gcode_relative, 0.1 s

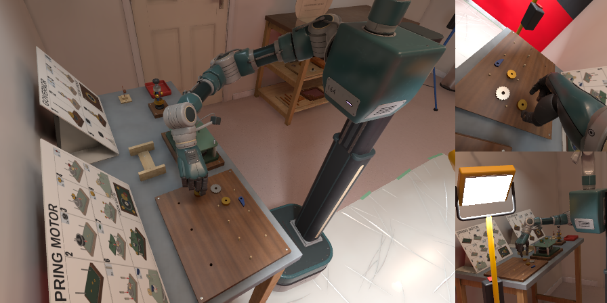R 527 2 50, 0 -1 -100, -5 100 -1, 26, tips 15 18 124, 15 76 125, 6 43 74, -10 40 66, -22 39 59. Base. Camera 658 471 671, -30 -65 -70, -93 36 7

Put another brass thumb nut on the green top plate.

G91 G1 X0.6 Y0.1 Z-5.7
